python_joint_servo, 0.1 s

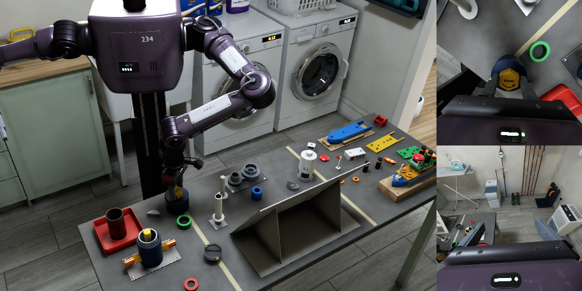R joints -26 72 56 118 -65 6 -96, 511 -384 476, 78 35 -52, 41 -91 0, 110. L joints 78 28 -116 112 -64 -21 55, 324 90 79, 0 0 -100, 89 -45 0, 47. Torso joints 827. Base. Camera 1372 111 1107, -78 9 -62, 11 99 1
right.servo_j([-0.450, 1.258, 0.975, 2.052, -1.127, 0.109, -1.679])
right.gripper.move(0.110)
left.servo_j([1.367, 0.496, -2.028, 1.957, -1.110, -0.370, 0.953])
left.gripper.move(0.047)
torso.move(0.827)
base.move(0.000, 0.000, 0.000)

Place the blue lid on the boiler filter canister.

left.servo_j([1.366, 0.497, -2.029, 1.958, -1.111, -0.369, 0.953])
left.gripper.move(0.014)
